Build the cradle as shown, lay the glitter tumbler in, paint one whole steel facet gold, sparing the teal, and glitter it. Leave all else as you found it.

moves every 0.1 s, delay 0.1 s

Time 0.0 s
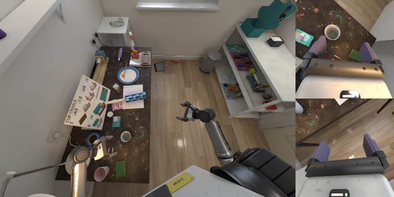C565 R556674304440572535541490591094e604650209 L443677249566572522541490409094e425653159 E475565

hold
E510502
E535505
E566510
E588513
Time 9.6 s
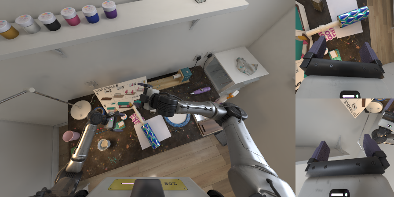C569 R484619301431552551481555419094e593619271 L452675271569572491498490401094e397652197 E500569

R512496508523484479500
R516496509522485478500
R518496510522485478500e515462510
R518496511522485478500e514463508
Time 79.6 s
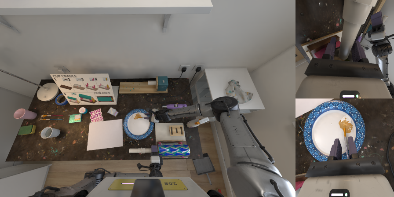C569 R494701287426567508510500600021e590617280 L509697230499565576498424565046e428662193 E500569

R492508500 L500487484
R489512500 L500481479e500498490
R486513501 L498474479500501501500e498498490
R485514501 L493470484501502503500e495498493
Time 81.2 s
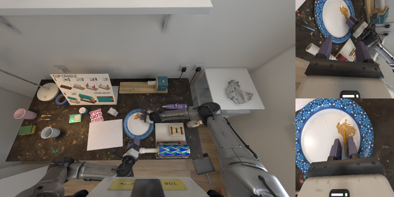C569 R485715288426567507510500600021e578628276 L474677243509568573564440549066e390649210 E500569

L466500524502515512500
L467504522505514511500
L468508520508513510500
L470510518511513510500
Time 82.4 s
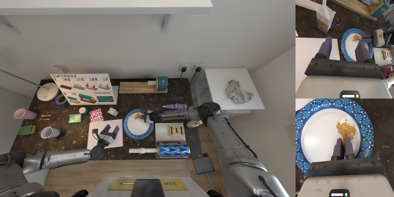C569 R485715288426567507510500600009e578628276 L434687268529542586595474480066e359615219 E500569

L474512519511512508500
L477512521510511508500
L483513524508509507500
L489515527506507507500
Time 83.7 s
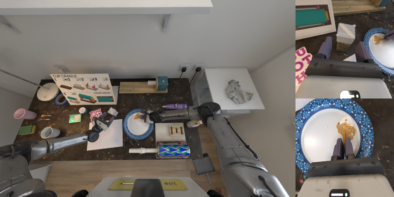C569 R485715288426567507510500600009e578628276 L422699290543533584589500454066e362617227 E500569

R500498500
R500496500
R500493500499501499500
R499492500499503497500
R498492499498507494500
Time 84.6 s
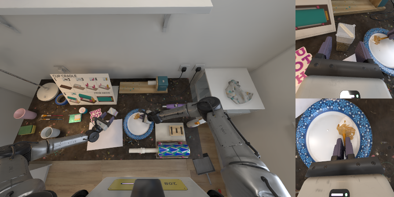C569 R484710287438578513525503597009e572619284 L422699290543533584589500454066e362617227 E500569

R497497497495512487500
R497496498495512487500e478488509
R497495498495512487500e481494505
R497496496495512487500e484499502
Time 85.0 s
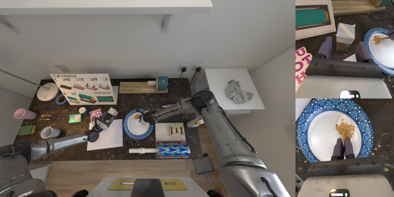C569 R483709286454587516540504592009e565615287 L422699290543533584589500454066e362617227 E500569

R497496496496512487500e483499502
R498497497496510489500
R498499499497508492500
R499503500498505495500
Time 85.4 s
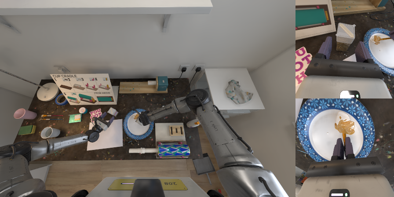C569 R482707285474595516556501583009e557614288 L422699289543533584589500454066e362617227 E500569

R500505499
R500505499
R500505500
hold
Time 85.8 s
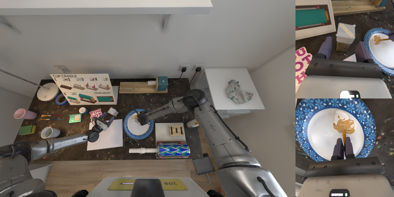C569 R482709284478596516558500581009e556615288 L422699289543533584589500454066e362617227 E500569

R500502500
hold
hold
hold
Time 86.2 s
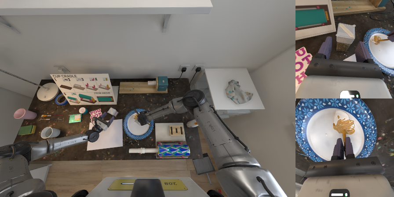C569 R482710285477596516558500581009e556615287 L422699289543533584589500454066e362617227 E500569

hold
R500500500
R500497500
R500491500
R500485500
R500479500
R500475500
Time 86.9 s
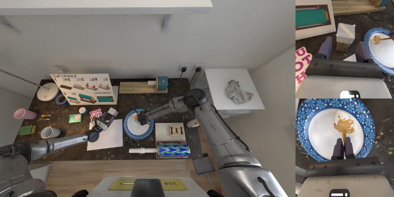C569 R482706285477596516558500581009e557612289 L422699290543533584589500454066e362617227 E500569

R500479500
R500487500
R500494500
R500497500
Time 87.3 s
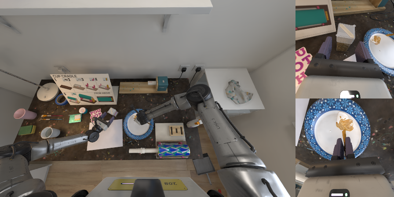C569 R482698284477596516558500581009e558608291 L422699290543533584589500454066e362617227 E500569

hold
hold
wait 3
R504495496499501498500
R508488492498503496500
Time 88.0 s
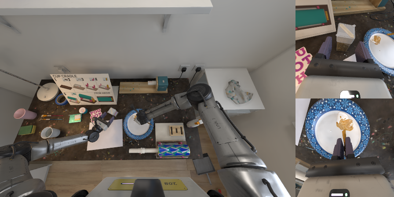C569 R482698285477596516558500581009e558608291 L422699289543533584589500454066e362617227 E500569

R516477485496505493500
R522469479494507490500
R527464475492508488500
R528463473492509488500
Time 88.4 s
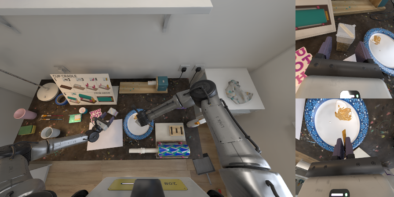C569 R489687278489599511564498576009e562599294 L422699289543533584589500454066e362617227 E500569

R529463472492509487500
R529466472492509487500
R529475472491510487500
R530484471491510486500
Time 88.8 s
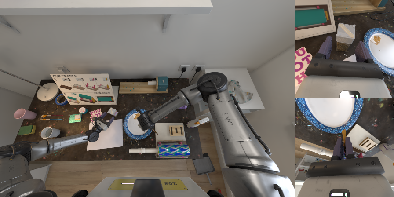C569 R501673266507600500573494568009e565592296 L422699290543533584589500454066e362617227 E500569

R530492470491510486500
R531497470491510486500
R531499469491510486500
R531499469491510486500
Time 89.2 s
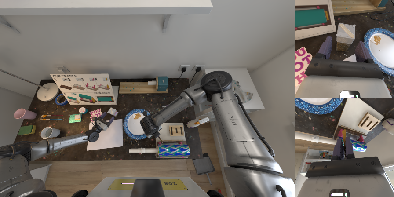C569 R512670256523597488580488559009e567592296 L422699289543533584589500454066e362617227 E500569

R530499469491510487500
R529499471492509487500
R527500473492508488500
R524502475493508489500
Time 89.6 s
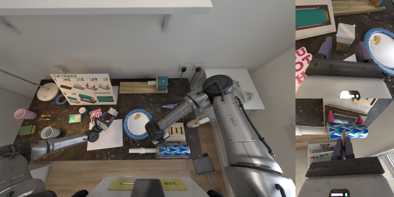C569 R526669242540587471584478549009e572598294 L422699289543533584589500454066e362617227 E500569

R521504479494507490500
R517506482495506492500
R515507485496505493500
R513506487496504494500
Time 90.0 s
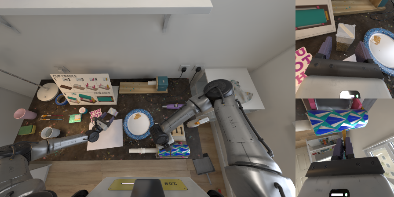C569 R533671234546579461586471543009e575601292 L422699289543533584589500454066e362617227 E500569

R510505490497503495500
R506503494498502497500
R503502497
hold
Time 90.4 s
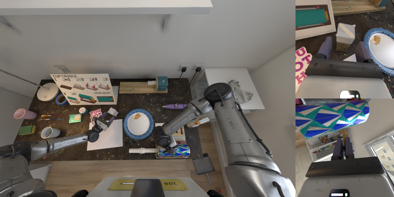C569 R538673230550574455585467540009e577605290 L422699289543533584589500454066e362617227 E500569

R500500499500501500500
hold
R500500500
hold
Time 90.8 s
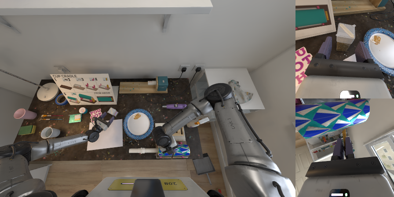C569 R538673229550574454586467540009e578605290 L422699289543533584589500454066e362617227 E500569

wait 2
R500501500
R500503499
R501505499e505508495
R501504499e508511493
R500503500e508510494
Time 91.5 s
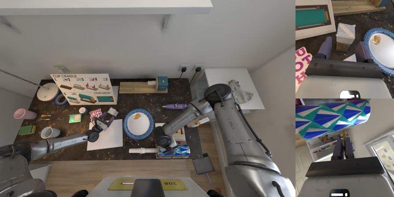C569 R538674229550574454586467540009e578606289 L422699290543533584589500454066e362617227 E500569

R499503500
hold
R500502500
hold
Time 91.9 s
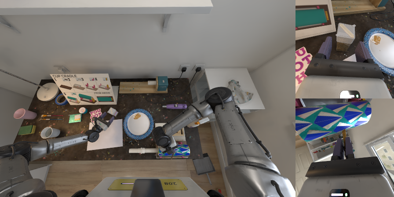C569 R538675229550574454586467540009e580609288 L422699289543533584589500454066e362616227 E500569

hold
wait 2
R500500500500500501500
hold
hold
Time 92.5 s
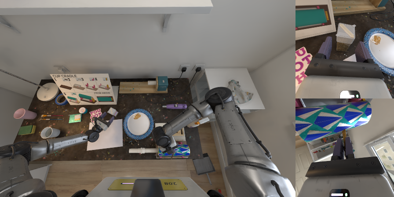C569 R538675229549574454586467540009e580609288 L422699289543533584589500454066e362617227 E500569

hold
R498501497504501500500
R496501495508502500500
R494501494508502501500
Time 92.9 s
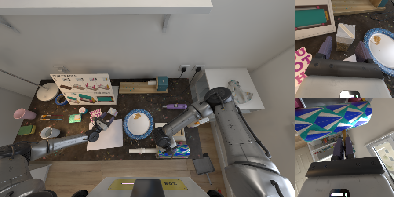C569 R537675228549576458586465537009e579609288 L422699290543533584589500454066e362617227 E500569

R493500495506501501500
R494500496505500501500
R494500496506500500500
R494501496506500500500
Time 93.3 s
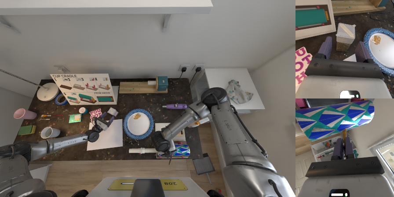C569 R535675227548580464587463533009e575611288 L422699290543533584589500454066e362617227 E500569

R494501496505500500500
R494500496505500501500
R494501496505500501500
hold
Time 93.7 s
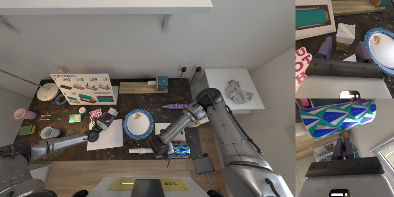C569 R533675225548583470587460530009e571613288 L422699289543533584589500454066e362617227 E500569

R498500499501500500500
R500498500
R501497501499500500500
R503496501498500500500
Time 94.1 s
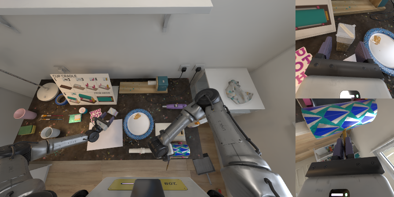C569 R532675225548583471587460530009e570613288 L422699289543533584589500454066e362617227 E500569

R504496502497500500500
R506497504494500500500
R509498506492500499500
R511500508491500499500
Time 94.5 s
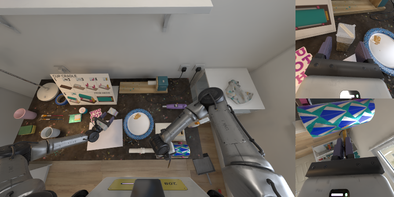C569 R535674226548580465587462533009e575610288 L422699289543533584589500454066e362617227 E500569

R511500507490500500500
R511500507490500500500
R511501507491500500500
R508502506493500500500
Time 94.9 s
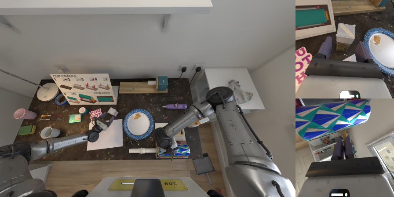C569 R539674229548574454587467538009e583608288 L422699289543533584589500454066e362617227 E500569

R506503504495500500500
R503504501497500500500
R501504500
hold
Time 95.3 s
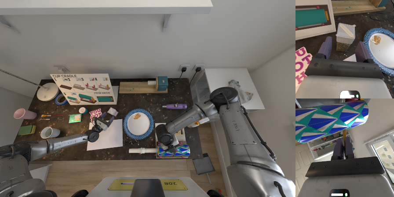C569 R541675230548572450587469539009e585608287 L422699289543533584589500454066e362617227 E500569

R500502500
hold
hold
hold
R497500498502499500500
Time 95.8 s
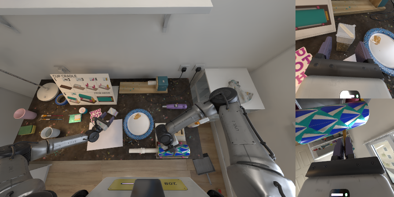C569 R541676230549572450587469539009e585608287 L422699289543533584589500454066e362617227 E500569

R495501497503498500500
R493501496505498501500
R493500496506500501500
R493500495507501501500
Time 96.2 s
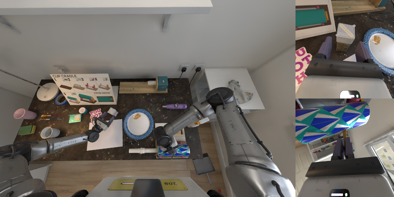C569 R539676229550575456586466539009e581609287 L422699290543533584589500454066e362617227 E500569

R494500495507500501500
R494500495506500501500
R493501495506500501500
R493501495507500500500
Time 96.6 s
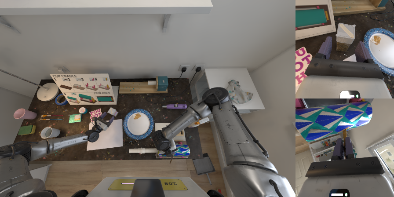C569 R537675227549579462586464536009e578610288 L422699290543533584589500454066e362617227 E500569

R493501495507500500500
R493501495507500501500
R494501495506500501500
R494501495506500501500
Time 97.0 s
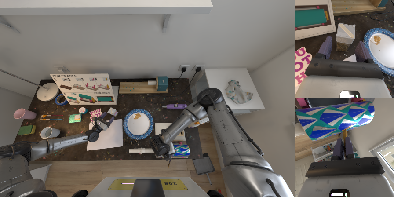C569 R534676225549582471586460532009e571613288 L422699290543533584589500454066e362617227 E500569

R494501495506500501500
R496501497
R498501499502500500500
R500499500500500500500
